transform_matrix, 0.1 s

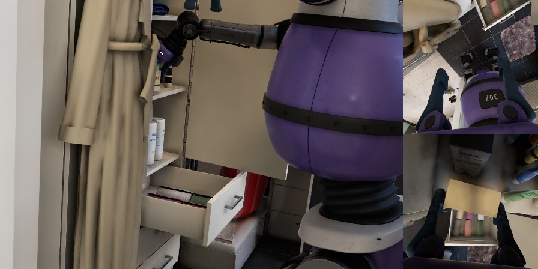R 683 -111 800, 56 8 -83, 15 -99 0, 96. L 403 36 1033, 0 0 -100, 0 -100 0, 100. Camera -410 1175 1031, 55 -80 -23, -81 -58 10
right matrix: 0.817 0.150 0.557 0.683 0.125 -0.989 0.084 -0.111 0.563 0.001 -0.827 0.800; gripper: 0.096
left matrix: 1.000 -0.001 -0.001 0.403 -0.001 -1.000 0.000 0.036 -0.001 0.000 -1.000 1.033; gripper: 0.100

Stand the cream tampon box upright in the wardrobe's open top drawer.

right matrix: 0.819 0.150 0.554 0.683 0.124 -0.989 0.083 -0.112 0.561 0.001 -0.828 0.801; gripper: 0.093
left matrix: 1.000 -0.001 0.000 0.403 -0.001 -1.000 0.000 0.036 0.000 0.000 -1.000 1.033
